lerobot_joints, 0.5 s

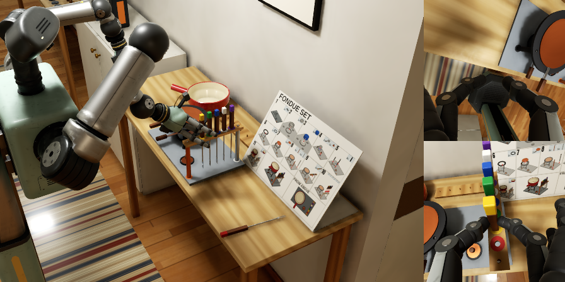R joints 132 -11 -125 122 -69 -26 -46, 544 -3 218, 81 -2 -58, -3 -100 -2, 9, tips 0 -15 145, 23 86 141, 0 11 146, -23 84 142. L joints 138 82 -130 107 -76 15 -137, 488 425 202, 24 -24 -94, 25 -92 30, 21, tips 0 20 145, 23 -103 129, 0 -19 147, -23 -102 129. Torso joints 722. Base. Camera -68 -1207 1135, 39 71 -59, 87 -49 -1
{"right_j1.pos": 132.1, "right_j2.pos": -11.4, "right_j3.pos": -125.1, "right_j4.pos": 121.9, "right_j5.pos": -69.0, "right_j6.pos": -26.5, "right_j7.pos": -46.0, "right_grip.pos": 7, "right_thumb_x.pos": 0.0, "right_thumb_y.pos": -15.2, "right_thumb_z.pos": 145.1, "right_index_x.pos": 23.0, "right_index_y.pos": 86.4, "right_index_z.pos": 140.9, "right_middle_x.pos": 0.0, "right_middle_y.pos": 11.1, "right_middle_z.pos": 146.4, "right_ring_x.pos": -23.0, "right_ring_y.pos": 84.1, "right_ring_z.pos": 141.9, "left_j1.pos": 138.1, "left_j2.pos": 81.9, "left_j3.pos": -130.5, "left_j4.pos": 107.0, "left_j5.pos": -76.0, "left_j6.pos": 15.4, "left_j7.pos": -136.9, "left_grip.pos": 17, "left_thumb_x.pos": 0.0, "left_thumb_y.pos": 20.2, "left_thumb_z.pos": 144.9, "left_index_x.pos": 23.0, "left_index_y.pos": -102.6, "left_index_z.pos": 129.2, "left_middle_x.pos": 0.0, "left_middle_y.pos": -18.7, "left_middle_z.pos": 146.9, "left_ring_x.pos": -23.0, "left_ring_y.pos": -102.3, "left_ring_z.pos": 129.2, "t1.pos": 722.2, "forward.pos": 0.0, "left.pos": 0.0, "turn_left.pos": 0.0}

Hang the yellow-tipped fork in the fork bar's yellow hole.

{"right_j1.pos": 131.8, "right_j2.pos": -11.6, "right_j3.pos": -125.3, "right_j4.pos": 121.8, "right_j5.pos": -68.9, "right_j6.pos": -26.6, "right_j7.pos": -46.0, "right_grip.pos": 13, "right_thumb_x.pos": 0.0, "right_thumb_y.pos": -20.6, "right_thumb_z.pos": 145.3, "right_index_x.pos": 23.0, "right_index_y.pos": 87.6, "right_index_z.pos": 140.7, "right_middle_x.pos": 0.0, "right_middle_y.pos": 15.6, "right_middle_z.pos": 146.7, "right_ring_x.pos": -23.0, "right_ring_y.pos": 87.2, "right_ring_z.pos": 139.8, "left_j1.pos": 138.2, "left_j2.pos": 82.0, "left_j3.pos": -130.4, "left_j4.pos": 107.1, "left_j5.pos": -76.1, "left_j6.pos": 15.4, "left_j7.pos": -136.9, "left_grip.pos": 17, "left_thumb_x.pos": 0.0, "left_thumb_y.pos": 20.6, "left_thumb_z.pos": 144.8, "left_index_x.pos": 23.0, "left_index_y.pos": -102.3, "left_index_z.pos": 129.6, "left_middle_x.pos": 0.0, "left_middle_y.pos": -18.0, "left_middle_z.pos": 146.9, "left_ring_x.pos": -23.0, "left_ring_y.pos": -102.1, "left_ring_z.pos": 129.2, "t1.pos": 722.1, "forward.pos": 0.0, "left.pos": -0.1, "turn_left.pos": 0.0}
